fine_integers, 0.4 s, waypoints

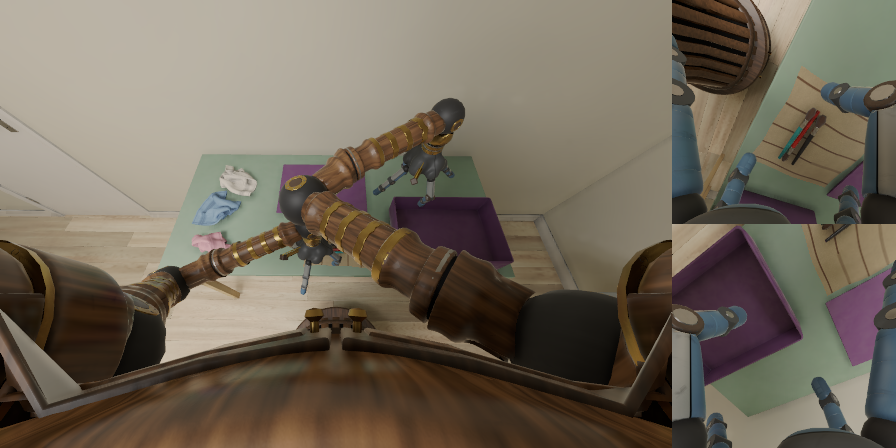R 599 -277 1133, 0 -1 -100, 97 25 0, 124, tips 0 -72 179, 142 0 161, 0 71 179, -145 0 158. L 398 77 935, 0 0 -100, 31 95 0, 123, tips 0 72 179, 142 0 161, 0 -71 179, -142 0 162. Base. Head 0 62. Camera 101 2 1786, 47 0 -89, 0 -100 0
59879,-27685,113281,19173,24860,-93,12390,0,-7232,17888,14217,2,16101,-38,7118,17898,-14529,1,15829,39812,7697,93462,4871,31009,-34,12297,0,7176,17877,14163,-6,16146,19,-7082,17883,-14155,5,16152,0,0,0,-4,10833

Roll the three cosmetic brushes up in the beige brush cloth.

59624,-27663,112990,19211,24836,-99,10897,0,-6387,17889,14556,2,15787,-38,6339,17899,-14571,1,15762,40147,8497,92312,3175,31252,-87,10852,0,6397,17877,14518,-6,15810,19,-6298,17884,-14505,5,15796,39,31,7,16,10833
